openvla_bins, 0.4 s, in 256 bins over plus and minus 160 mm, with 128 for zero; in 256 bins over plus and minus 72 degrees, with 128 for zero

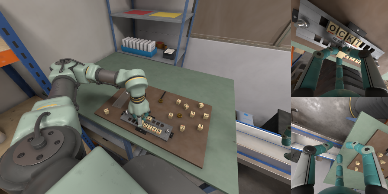R 446 162 343, 0 73 69, -82 -39 42, 38, tips 0 -27 147, 23 14 147, -23 14 147. L -24 119 575, 5 74 67, 84 -39 37, 18, tips 0 17 146, 10 -6 146, -19 -12 147. Base. Head 38 43. Camera 1437, 0 -73 -69

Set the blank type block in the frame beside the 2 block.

128 128 128 128 128 128 69 128 128 128 128 128 128 128 128 128 128 131 131 128 128 128 6 128 128 128 128 128 128 128 128 128 128 128 128 128 128
